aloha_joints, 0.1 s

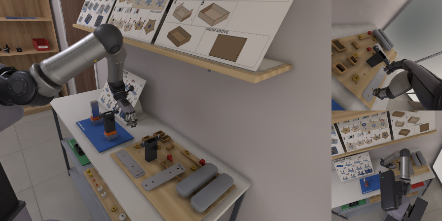R joints 151 49 -5 118 100 76 -15, 323 -385 170, 1 1 -100, -67 -74 -1, 51, tips 13 7 105, 20 71 106, 6 72 106, -8 34 55. Torso joints 819. Base. Camera -422 -632 655, 88 9 -47, 14 -99 5
[2.644, 0.849, -0.093, 2.053, 1.752, 1.333, -0.257, 0.64, 0.013, 0.007, 0.105, 0.020, 0.071, 0.106, 0.006, 0.072, 0.106, -0.008, 0.034, 0.055, 0.819, 0.000, 0.000, 0.000]

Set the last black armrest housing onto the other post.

[2.781, 0.890, -0.385, 2.004, 1.649, 1.223, -0.405, 0.64, 0.013, 0.007, 0.105, 0.020, 0.072, 0.106, 0.006, 0.072, 0.106, -0.008, 0.034, 0.055, 0.820, 0.000, 0.000, 0.000]
